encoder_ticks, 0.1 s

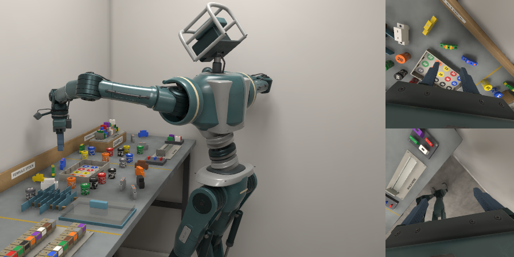R joints 119 87 -108 125 -82 98 -134, 329 -368 1081, 0 1 -100, -14 -99 -1, 110. L joints 109 55 -124 78 -75 76 -110, 513 407 1002, -2 1 -100, 79 -61 -2, 50. Torso joints 457. Base. Camera -830 1313 1457, 58 -78 -23, -80 -60 4
3402,3038,818,3466,1117,3160,524,110,3288,2678,638,2935,1191,2913,791,50,457,0,0,2048

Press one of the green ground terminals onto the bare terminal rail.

3402,3038,818,3467,1117,3161,525,110,3220,2678,665,2868,1181,2882,789,50,457,0,0,2048
